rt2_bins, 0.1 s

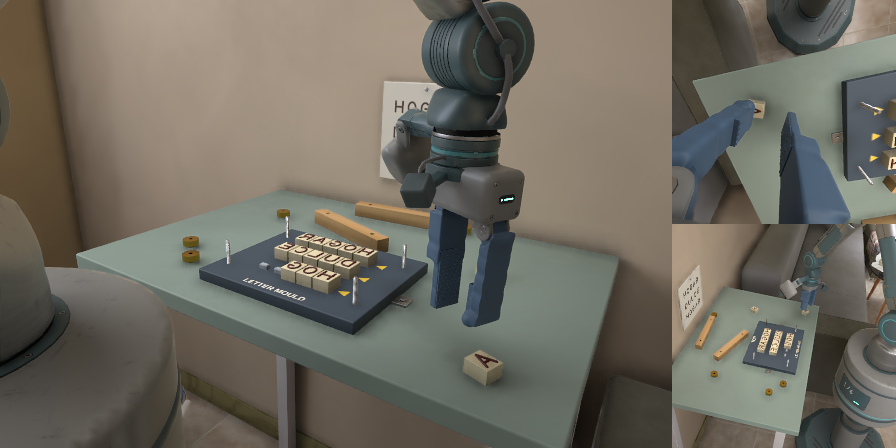R 75 -444 73, 1 0 -100, 97 25 1, 37. Base. Camera -348 -220 311, 92 -22 -32, -22 -97 2

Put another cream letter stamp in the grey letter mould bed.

0 124 125 124 129 127 133 149 128 128 128
